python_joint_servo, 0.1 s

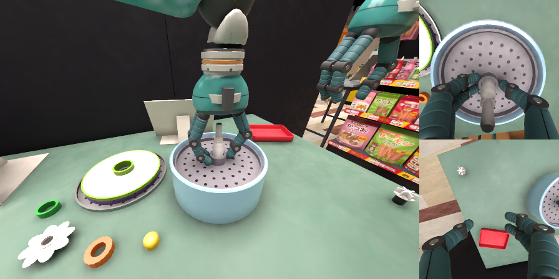R joints 72 87 -49 114 96 -92 -44, 420 -330 195, 0 0 -100, -1 100 0, 55, tips 0 -36 146, 12 35 147, -12 35 147. L joints 100 22 -83 88 -93 80 -3, 418 -77 85, 1 0 -100, 0 -100 0, 32, tips 0 25 145, 12 -24 147, -12 -24 147. Torso joints 460. Base. Head -11 30. Camera 196 -17 250, 85 -16 -50, -19 -98 0
right.servo_j([1.256, 1.511, -0.857, 1.998, 1.684, -1.606, -0.765])
right.gripper.move(0.055)
right.move_thumb(0.000, -0.036, 0.146)
right.move_index(0.012, 0.035, 0.147)
right.move_middle(-0.012, 0.035, 0.147)
left.servo_j([1.751, 0.381, -1.443, 1.538, -1.622, 1.398, -0.046])
left.gripper.move(0.032)
left.move_thumb(0.000, 0.025, 0.145)
left.move_index(0.012, -0.024, 0.147)
left.move_middle(-0.012, -0.024, 0.147)
torso.move(0.460)
base.move(0.000, 0.000, 0.000)
head.move(-0.186, 0.525)

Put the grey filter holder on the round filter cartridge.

right.move_thumb(0.000, -0.037, 0.146)
right.move_index(0.012, 0.036, 0.147)
left.gripper.move(0.013)
left.move_thumb(0.000, 0.021, 0.145)
left.move_index(0.012, -0.019, 0.147)
left.move_middle(-0.012, -0.020, 0.147)
head.move(-0.184, 0.524)
